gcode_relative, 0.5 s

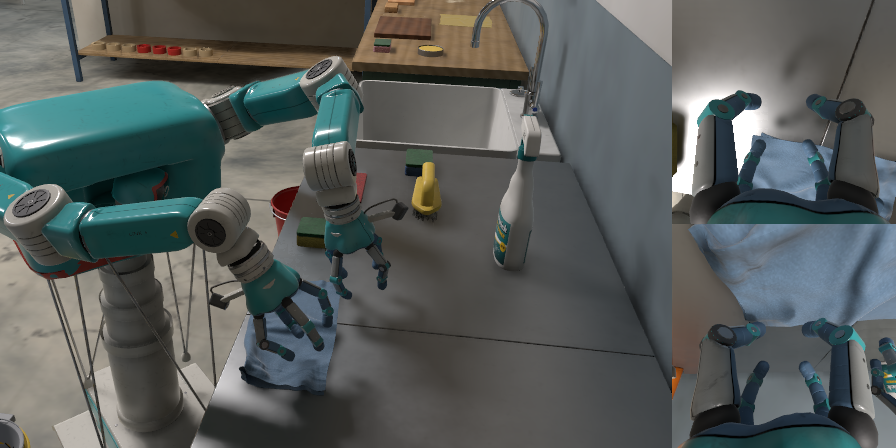R 687 38 58, 42 36 -83, -1 92 40, 56, tips 0 -35 123, 34 0 123, 0 35 123, -35 0 123. L 606 207 47, 14 22 -96, 96 22 19, 68, tips 0 40 123, 40 0 123, 0 -41 123, -41 0 123. Camera 1265 -362 653, -68 53 -50, 60 80 2

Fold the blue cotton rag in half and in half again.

T1 G91 G1 X4.2 Y1.0 Z-3.3 A0.0 B0.0 C-0.2 S56.4
T2 G91 G1 X-1.4 Y1.3 Z-1.6 A-0.1 B0.1 C0.4 S67.3
